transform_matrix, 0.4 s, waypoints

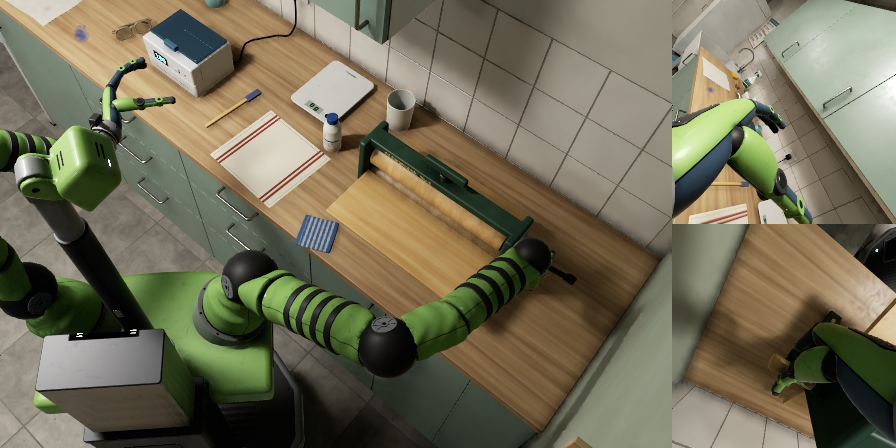R 107 -923 1094, 63 -63 -46, -32 32 -89, 0, tips 17 34 147, 16 62 143, 7 35 79. L 503 -35 1315, 56 -83 -3, -83 -56 -2, 118, tips 15 27 141, 23 -110 144, 6 -110 144. Camera -551 -370 2412, 51 -4 -86, -7 -100 1
right matrix: -0.709 -0.320 0.628 0.107 -0.705 0.324 -0.631 -0.923 -0.002 -0.890 -0.455 1.094; gripper: 0.000; thumb: 0.017 0.034 0.147; index: 0.016 0.062 0.143; middle: 0.007 0.035 0.079
left matrix: 0.000 -0.831 0.556 0.503 -0.034 -0.555 -0.831 -0.035 0.999 -0.019 -0.029 1.315; gripper: 0.118; thumb: 0.015 0.027 0.141; index: 0.023 -0.110 0.144; middle: 0.006 -0.110 0.144

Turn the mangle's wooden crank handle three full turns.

right matrix: -0.710 -0.319 0.628 0.113 -0.704 0.324 -0.632 -0.930 -0.002 -0.891 -0.455 1.093; thumb: 0.016 0.045 0.145; index: 0.016 0.053 0.140; middle: 0.007 0.035 0.073
left matrix: 0.000 -0.831 0.556 0.503 -0.033 -0.555 -0.831 -0.035 0.999 -0.018 -0.028 1.315
